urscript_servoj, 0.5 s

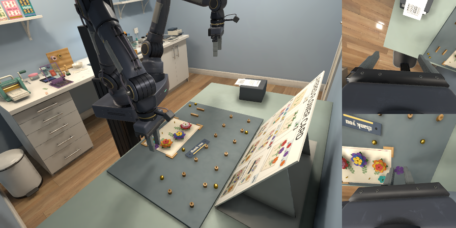R joints 10 20 -30 108 -9 42 -25, 355 -443 72, 0 0 -100, -12 -99 0, 26. L joints -22 24 -9 89 -17 73 19, 469 161 228, 0 0 -100, 0 -100 0, 110. Torso joints 503. Base. Camera 653 -888 522, -37 76 -53, 92 36 -13
servoj([0.1831, 0.3439, -0.5218, 1.8843, -0.1521, 0.7378, -0.4401]) # right
rq_move(195) # right
servoj([-0.3865, 0.4113, -0.1606, 1.5550, -0.2897, 1.2776, 0.3345]) # left
rq_move(0) # left
set_torso([0.503])
set_base([0.000, 0.000, 0.0000])

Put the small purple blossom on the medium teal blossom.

servoj([-0.0454, 0.2318, -0.6318, 2.1838, -0.2806, 0.5946, 0.0692]) # right
rq_move(200) # right
servoj([-0.3859, 0.4123, -0.1606, 1.5538, -0.2892, 1.2772, 0.3338]) # left
